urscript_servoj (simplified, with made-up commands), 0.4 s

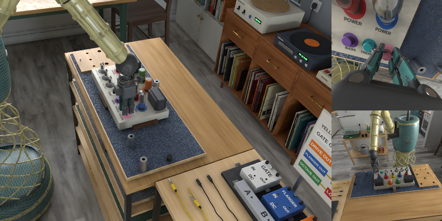R joints 151 13 -17 113 -5 -35 -21, 640 -445 108, 1 0 -100, 6 -100 0, 22. Torso joints 598. Base. Camera 306 -1494 1096, 33 67 -67, 92 -38 8
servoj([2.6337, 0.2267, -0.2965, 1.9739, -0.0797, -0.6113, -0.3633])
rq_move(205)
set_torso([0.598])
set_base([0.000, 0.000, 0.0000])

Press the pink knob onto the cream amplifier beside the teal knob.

servoj([2.6228, 0.2295, -0.2952, 1.9778, -0.0803, -0.5965, -0.3629])
rq_move(235)
